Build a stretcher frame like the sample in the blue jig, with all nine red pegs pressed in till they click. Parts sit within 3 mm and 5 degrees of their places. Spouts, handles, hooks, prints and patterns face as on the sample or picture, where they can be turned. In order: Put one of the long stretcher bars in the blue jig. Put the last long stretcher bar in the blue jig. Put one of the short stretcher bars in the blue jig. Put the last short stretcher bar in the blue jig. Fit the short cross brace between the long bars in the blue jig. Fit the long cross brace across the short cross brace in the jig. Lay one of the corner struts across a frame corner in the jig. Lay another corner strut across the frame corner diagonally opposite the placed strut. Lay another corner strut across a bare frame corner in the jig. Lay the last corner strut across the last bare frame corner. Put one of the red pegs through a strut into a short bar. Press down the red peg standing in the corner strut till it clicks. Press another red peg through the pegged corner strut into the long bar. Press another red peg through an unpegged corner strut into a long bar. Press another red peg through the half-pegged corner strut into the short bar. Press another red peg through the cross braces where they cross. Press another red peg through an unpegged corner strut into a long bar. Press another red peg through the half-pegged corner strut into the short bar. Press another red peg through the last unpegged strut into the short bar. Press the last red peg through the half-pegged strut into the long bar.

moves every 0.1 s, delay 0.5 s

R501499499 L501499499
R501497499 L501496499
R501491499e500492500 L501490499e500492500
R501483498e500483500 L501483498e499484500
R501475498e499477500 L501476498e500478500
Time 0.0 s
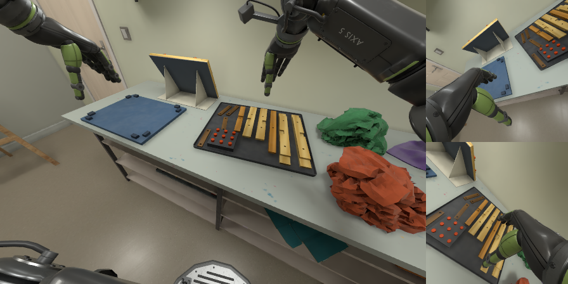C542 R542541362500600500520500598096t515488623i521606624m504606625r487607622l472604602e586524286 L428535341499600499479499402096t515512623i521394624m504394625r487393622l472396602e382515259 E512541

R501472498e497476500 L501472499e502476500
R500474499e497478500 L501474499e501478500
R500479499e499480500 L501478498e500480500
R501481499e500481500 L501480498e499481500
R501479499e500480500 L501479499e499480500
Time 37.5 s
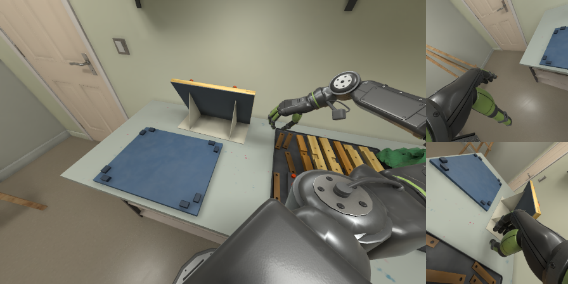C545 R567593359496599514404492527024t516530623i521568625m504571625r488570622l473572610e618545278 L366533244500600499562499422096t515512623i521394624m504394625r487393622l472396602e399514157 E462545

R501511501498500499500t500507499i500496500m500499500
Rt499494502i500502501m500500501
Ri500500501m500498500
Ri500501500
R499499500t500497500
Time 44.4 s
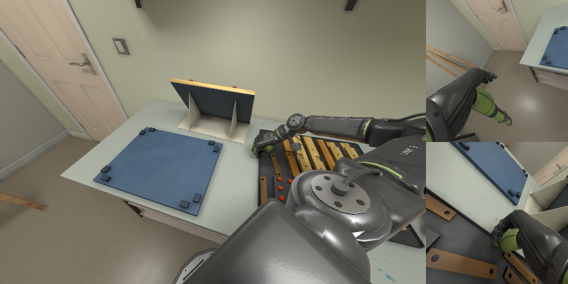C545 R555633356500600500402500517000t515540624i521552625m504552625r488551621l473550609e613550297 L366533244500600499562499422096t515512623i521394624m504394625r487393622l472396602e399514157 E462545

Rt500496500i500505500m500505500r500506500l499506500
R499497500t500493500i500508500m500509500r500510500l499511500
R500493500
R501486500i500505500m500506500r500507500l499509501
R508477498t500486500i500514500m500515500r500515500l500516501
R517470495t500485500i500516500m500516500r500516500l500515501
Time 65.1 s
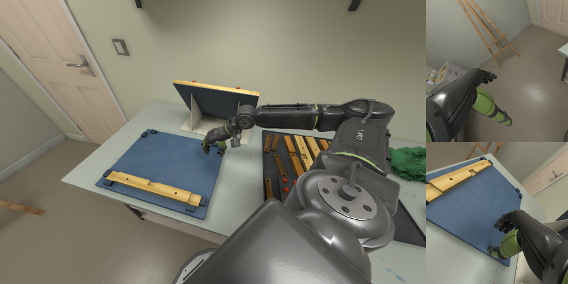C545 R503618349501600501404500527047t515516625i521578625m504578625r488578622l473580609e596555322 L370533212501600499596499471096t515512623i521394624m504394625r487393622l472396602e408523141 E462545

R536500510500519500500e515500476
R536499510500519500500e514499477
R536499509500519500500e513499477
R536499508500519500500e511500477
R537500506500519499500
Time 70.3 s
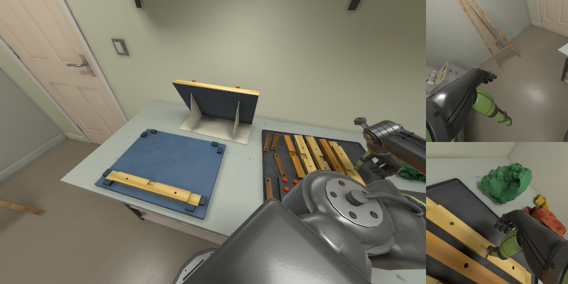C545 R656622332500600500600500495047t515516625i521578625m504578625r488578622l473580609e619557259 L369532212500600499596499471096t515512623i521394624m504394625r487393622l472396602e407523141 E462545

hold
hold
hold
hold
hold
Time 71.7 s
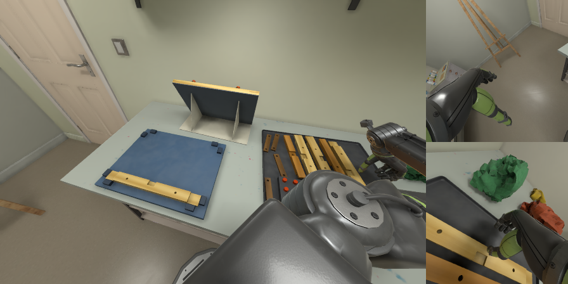C545 R660625330499600500599501485047t515516625i521578625m504578625r488578622l473580609e619559260 L369532212500600500596499471096t515512623i521394624m504394625r487393622l472396602e407523141 E462545

R511503498
R511502498t500505499
R507499499t500507499
R502495501t500508499
R493491506
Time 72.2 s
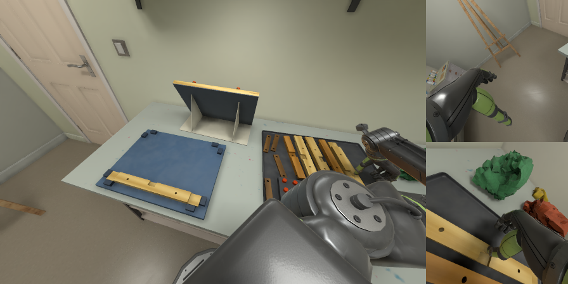C545 R661629330499600501599501485049t515514625i521578625m504578625r488578622l473580609e619562261 L370533212501600500596499471096t515512623i521394624m504394625r487393622l472396602e407524141 E462545

R485489512t500500501
R480491516t500498501
R478494517
R483497513
R489498508
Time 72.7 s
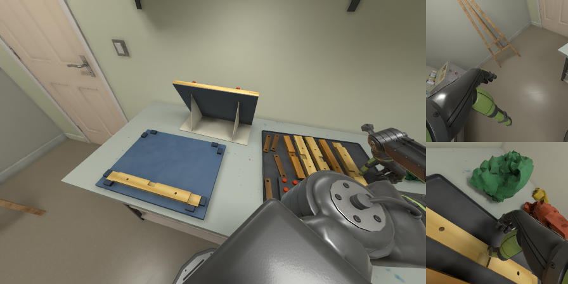C545 R664629329499600500599501485046t515517624i521578625m504578625r488578622l473580609e619562261 L370533212500600500596499471096t515512623i521394624m504394625r487393622l472396602e407524141 E462545

R495499504
hold
hold
hold
R499499500
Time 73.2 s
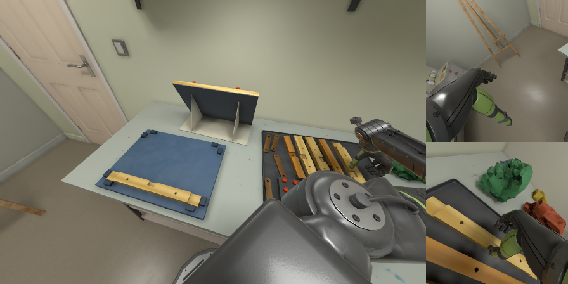C545 R656625336500600500599500485046t515516625i521578625m504578625r488578622l473580609e619561265 L369533212500600499596499471096t515512623i521394624m504394625r487393622l472396602e407524141 E462545

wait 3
R499503500500501500500
R499508500500502500500
R499513500500502500500
R499516500500502500500
R499513500
R499508500t500505500i500495500m500495500r500495500l500495500
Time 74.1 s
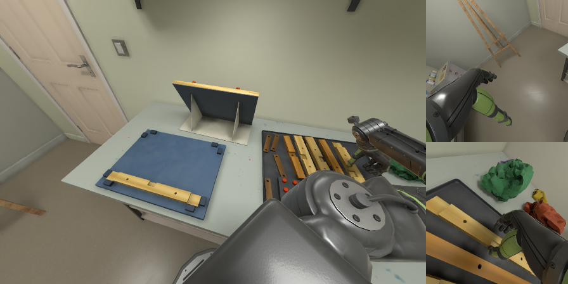C545 R655625337499600500599501485047t515516625i521578625m504578625r488578622l473580609e619561266 L370533212500600499596499471096t515512623i521394624m504394625r487393622l472396602e407524141 E462545

hold
R499501500t500505500m500495500r500495500l500495500
Rt500505500i500496500m500495500r500494500l500495500
Rt500500499i500496500m501500500l499495500
Rt500505499i500499500m500499500r500499500
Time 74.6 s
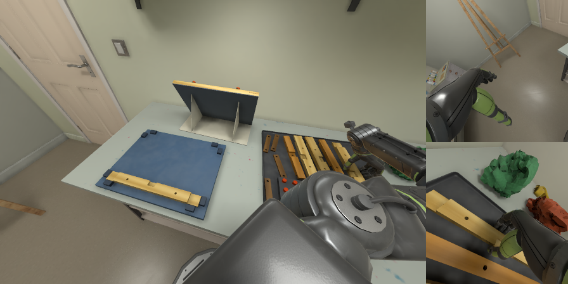C545 R655632337499600500598501482047t515516625i521578625m504578625r488578622l473580609e619563268 L369533212500600499596499471096t515512623i521394624m504394625r487393622l472396602e407524141 E462545

Rt501516497i500495499m500497499r500498499
Rt502526494i500491498m500494498r500497499
Rt502526493i499488497m500493498
Rt502526492i499486497m500491498l500498500
hold
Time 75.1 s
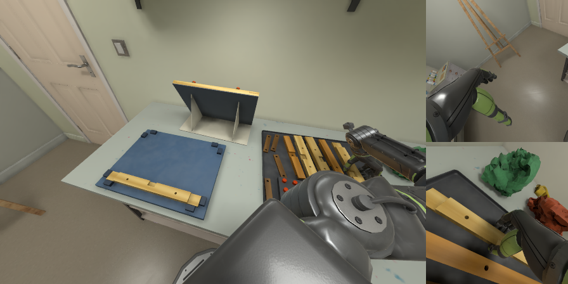C545 R655633337499600500598501482037t515520625i521572625m504572625r488571622l473572609e619563268 L370533212500600500596499471096t515512623i521394624m504394625r487393622l472396602e407524141 E462545

Rr500496499
hold
R500496500
R500490500
R496481501499499500500t500525492
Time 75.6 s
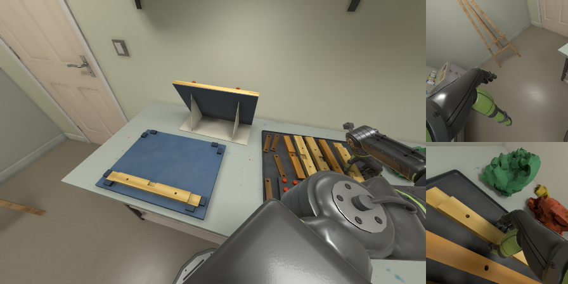C545 R655634337499600500598501482034t516523624i521572625m504572625r488572622l472570609e619563268 L370533212500600499596499471096t515512623i521394624m504394625r487393622l472396602e407524141 E462545

R490472502499497500500
R477470504500493500500
R461475505500488500500e501494489
R449482507499484500500e500498492
R445488508499482500500t499525493m501491497
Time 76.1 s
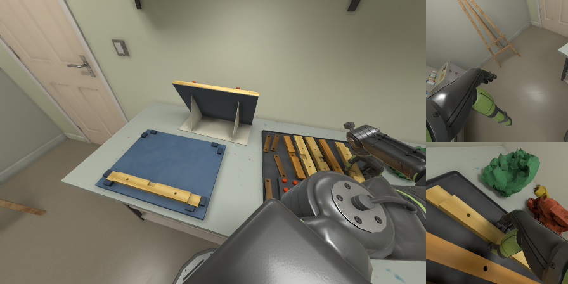C545 R655632337499600500598501482034t516523624i520573625m504572626r487572622l472569609e619563268 L370533212500600499596499471096t515512623i521394624m504394625r487393622l472396602e407524141 E462545

R444492509500482500500
R443499508499482500500
R443499509499482500500
R443500508499482501500
R444500508499482501500e500500516
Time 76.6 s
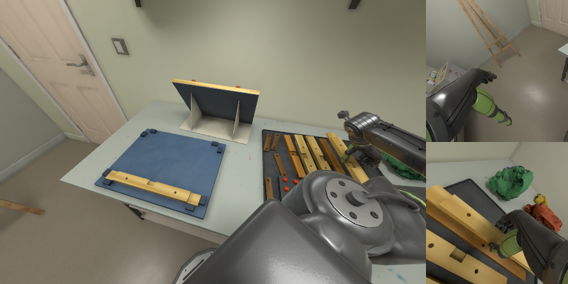C545 R640619339499600499600501498034t516523624i520573625m504572626r487572622l472569609e619558264 L369532212501600499596499471096t515512623i521394624m504394625r487393622l472396602e407522141 E462545

R444499508500482500500e498502522
R443499509500481500500e498502525
R443499508499481501500
R443499508499482500500
R443499508499482500500
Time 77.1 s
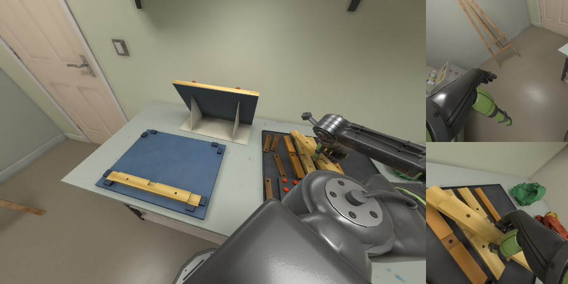C545 R610618343500600498595500532034t515523624i520572625m504572625r487572622l472569609e619557267 L370533212500600499596499471096t515512623i521394624m504394625r487393622l472396602e407523141 E462545

R443500508499482500500
R444500508500482500500
R444499508500482500500t499525492
R443499508499482500500
R443499509499483500500
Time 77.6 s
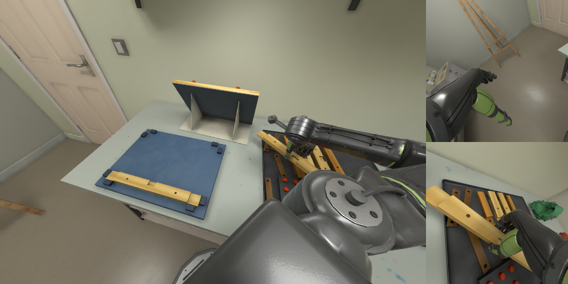C545 R580617346501600498579500561034t515523624i520572625m504572625r487572622l472569609e618556283 L370532212500600500596499471096t515512623i521394624m504394625r487393622l472396602e407523141 E462545

R444499509500484501500
R444499510500486501500
R444499510500488500500e457497543
R444499510500490500500e453495540
R444499511500492500500e451494534
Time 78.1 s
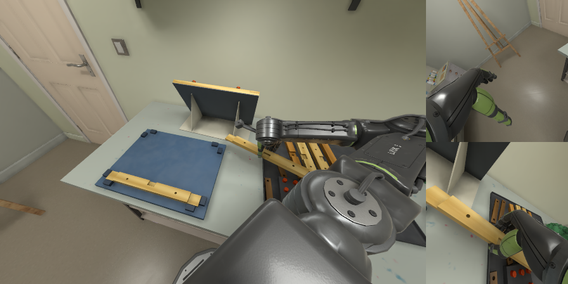C545 R551618350503600498554500584034t515523624i520572625m504572625r487572622l472569609e608555307 L370532212500600499596499471096t515512623i521394624m504394625r487393622l472396602e407523141 E462545

R445499512500493500500
R445499512500495500500
R446499512500497500500
R446499513
R446499514500499500500e446499512
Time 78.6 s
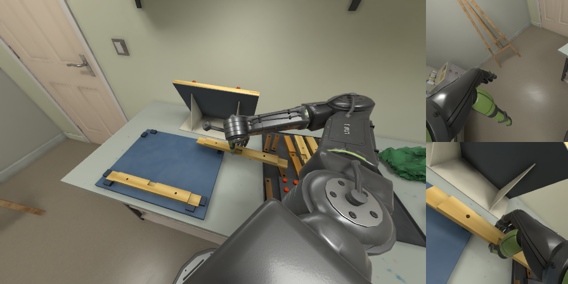C545 R521618355503600498532500595034t514523624i520572625m504572625r487572622l472569609e587554330 L370533212500600499596499471096t515512623i521394624m504394625r487393622l472396602e407523141 E462545

R446499513e446498508
R447498513e447499503
R448499513e448502500
R453499512e452503497
R460500510501500500500e459504494
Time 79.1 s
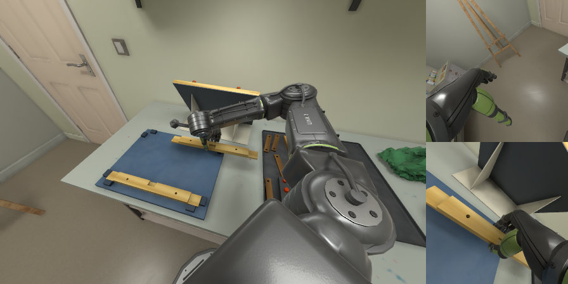C545 R492618361504600498524501597034t514523624i520572625m504572625r487572622l472569609e559554342 L370533212501600499596499471096t515512623i521394624m504394625r487393622l472396602e408523141 E462545

R470501509e467504494
R477501507500500500500e475502494
R485502504
R493504502
R498505501
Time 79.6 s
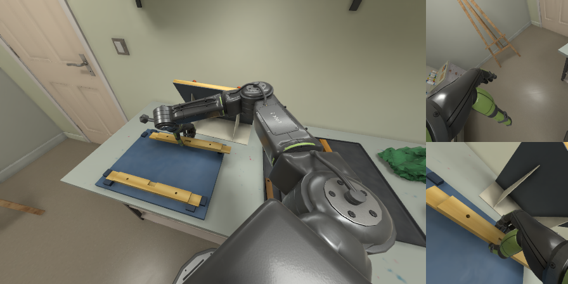C545 R463618368505600498524501597034t514523624i520572625m504572625r487572622l472569609e531553344 L370533212501600499596499471096t515512623i521394624m504394625r487393622l472396602e408523141 E462545

R500504500
R501502500
hold
R502499500500500499500
hold
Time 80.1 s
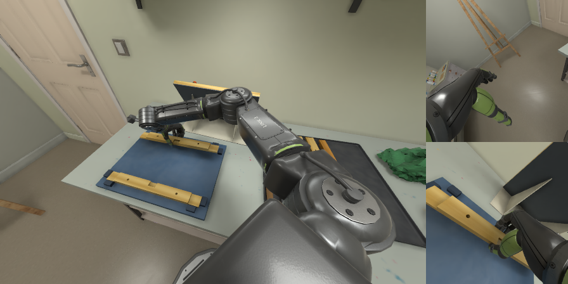C545 R452621371505600498524501597034t514523624i520572625m504572625r487572622l472569609e519556341 L370534212501600499596499471096t515512623i521394624m504394625r487393622l472396602e408524140 E462545

hold
hold
hold
R503498499
hold
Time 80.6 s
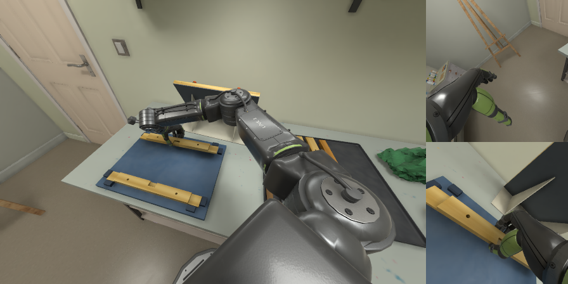C545 R451622372506600498524501597034t514523624i520572625m504572625r487572622l472569609e518557341 L370534212501600499596499471096t515512623i521394624m504394625r487393622l472396602e408524140 E462545

hold
hold
hold
hold
hold
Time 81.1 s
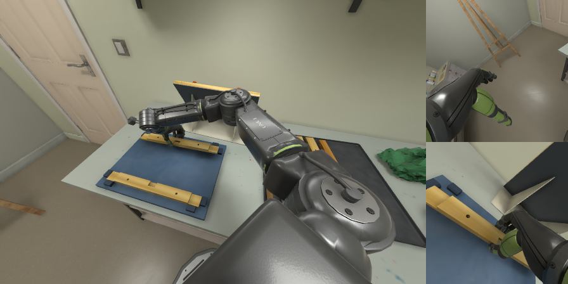C545 R452622371506600498524501597034t514523624i520572625m504572625r487572622l472569609e518557341 L370534212501600499596499471096t515512623i521394624m504394625r487393622l472396602e408524140 E462545

R503500508
R505502517
R505503516500501499500
R503503510
R501507504
R501511501
R499508500
R496503501
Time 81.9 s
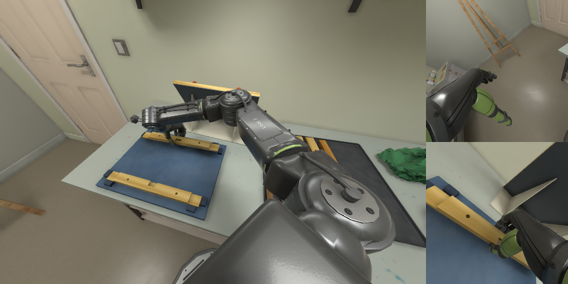C545 R453623376506600498524501597034t514523624i520572625m504572625r487572622l472568609e519558341 L370534212501600499596499471096t515512623i521394624m504394625r487393622l472396602e408524140 E462545

R497502502501500502500
R500505501501500503500
R502504501501500503500t502525493i501486496m500491497r501496499
R503503501
R503501503
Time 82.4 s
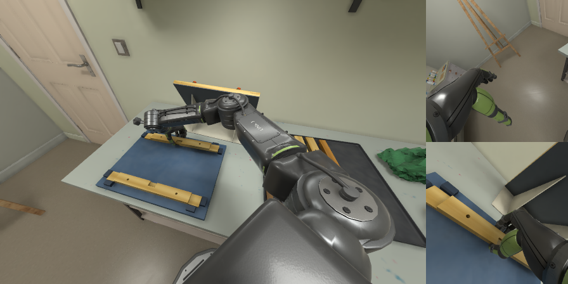C545 R452627378507600498525500597034t514523624i520572625m504572625r487572622l472568609e517560340 L370534212501600499596499471096t515512623i521394624m504394625r487393622l472396602e408524140 E462545

R503499504500500501500
R503499504
hold
hold
hold
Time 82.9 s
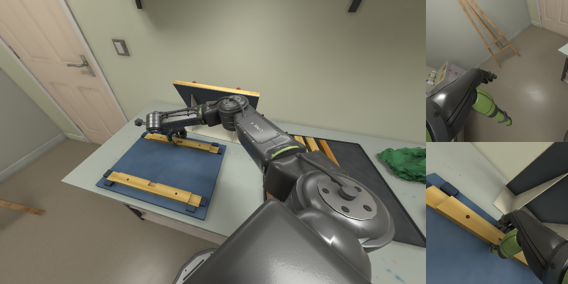C545 R452630379504600499525500597034t514522624i521571625m504572625r488572622l472568609e518562340 L370534212501600499596499471096t515512623i521394624m504394625r487393622l472396602e408524140 E462545

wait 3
Rt501513498i500493499m500496499r500499500
Rt500499500i500499500m500499500r500499500
Rt500498500i500502500m500502500r500502500l500502500
Rt500497500i500504500m500504500r500504500l500505500
R501498499t500494500i500507500m500507500r500507500l500512500
R501497499m500505500r500505500l500510500
R501492500t500497500i500502500m500502500
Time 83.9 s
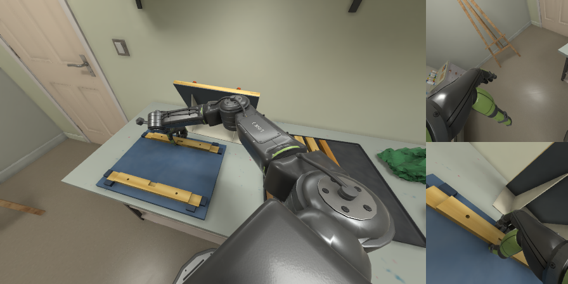C545 R453630380503600499525500597035t515521625i522572625m504572625r488572622l472568609e519562341 L370534212501600499596499471096t515512623i521394624m504394625r487393622l472396602e408524140 E462545

R503487500500499500500t501500500
R511480498500496500500t500501500e517486505
R523477495500493501500t500501500e530483509
R538480491500489501500e550483510
R550487487500485500500
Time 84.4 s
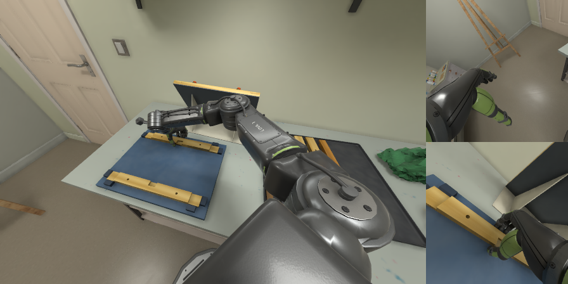C545 R453629380503600499525500597049t515514625i522579625m504578625r488578622l472580609e519562341 L370534212501600499596499471096t515512623i521394624m504394625r487393622l472396602e408524140 E462545

R555491487500483500500
R555497486499483500500
R555500485499483500500
R555499485499483500500
R555499486500482500500
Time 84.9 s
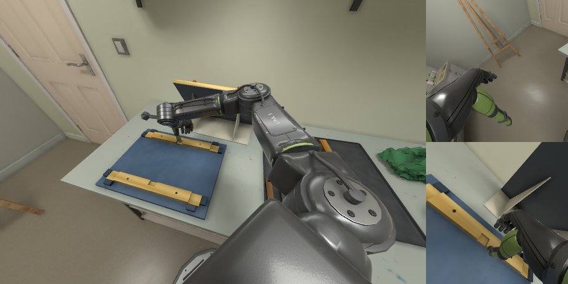C545 R464619377503600500512500599047t515515625i522578625m504578625r488578622l472580609e532554344 L370533212501600499596499471096t515512623i521394624m504394625r487393622l472396602e408523141 E462545

R555499486500482500500
R556500487499483500500
R556500488499483500500
R556500488499483500500
R556499488500483500500e546506441
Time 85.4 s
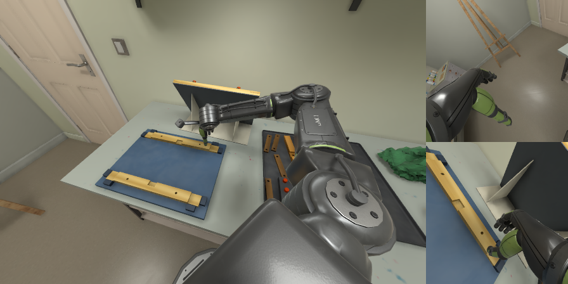C545 R493618369502600500480500598047t515515625i522578625m504578625r488578622l472580609e569553339 L370533212501600499596499471096t515512623i521394624m504394625r487393622l472396602e408523141 E462545

R556499489500483500500e538508441
R555500490499483500500
R556500491499482499500
R556500492499482499500e517499454
R556500492499482499500e511505461
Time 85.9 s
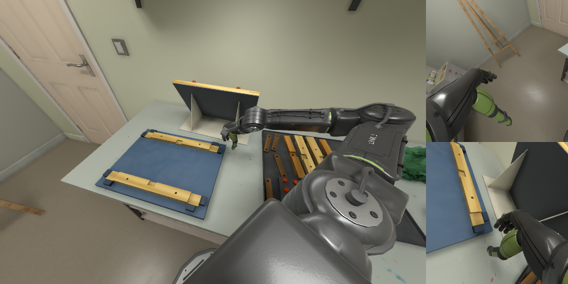C545 R522618363501600501450500587047t515515625i522578625m504578625r488578622l472580609e601555316 L370533212501600500596499471096t515512623i521394624m504394625r487393622l472396602e407523141 E462545

R555500492499482500500
R555500492500482500500
R554500492500482500500
R554500492499482500500
R553500492499482499500e500509495
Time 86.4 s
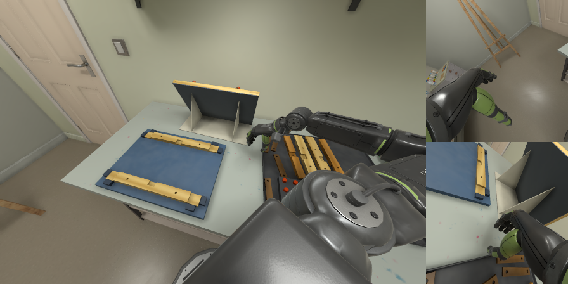C545 R552618358501600501426500567047t515515625i522578625m504578625r488578622l472580609e617557287 L370533212500600500596499471096t515512623i521394624m504394625r487393622l472396602e407523141 E462545

R550499493499483499500e499508501
R546499493499484499500
R537499495500487500500
R528500496500490500500
R520499498499493499500
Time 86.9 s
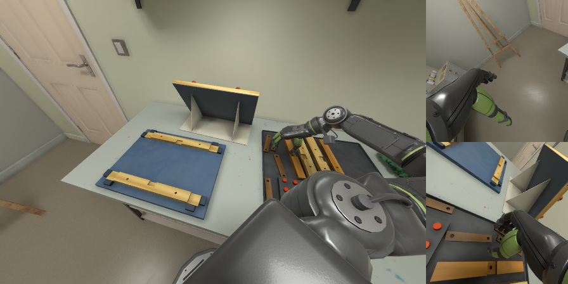C545 R582618353500600501408500540047t515515625i522578625m504578625r488578622l472580609e619561274 L370533212500600500596499471096t515512623i521394624m504394625r487393622l472396602e407523141 E462545

R514499498499495499500
R509499499499497499500
R505500500
R502500500500499499500
hold
